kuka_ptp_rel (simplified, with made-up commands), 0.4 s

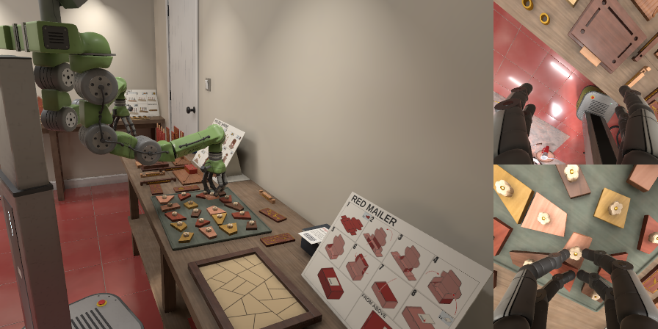R joints 7 -3 58 46 136 126 24, 538 -250 67, 0 0 -100, -25 97 0, 16, tips 18 -16 147, 18 16 146, -18 9 144, -18 -9 144. L joints 35 -2 84 31 61 -149 135, 459 463 206, -1 0 -100, 34 -94 0, 126, tips 18 74 147, 18 -74 147, -18 -74 147, -18 74 147. Torso joints 743. Base. Camera -355 -1323 640, 68 67 -30, 71 -70 4

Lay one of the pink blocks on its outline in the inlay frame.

R: PTP_REL {A1 12.84, A2 -7.63, A3 8.24, A4 -0.42, A5 -0.13, A6 0.40, A7 -33.51}
R: GRIP(1.3)
L: PTP_REL {A1 -0.01, A2 0.24, A3 -0.26, A4 -0.06, A5 -0.07, A6 0.08, A7 -0.06}
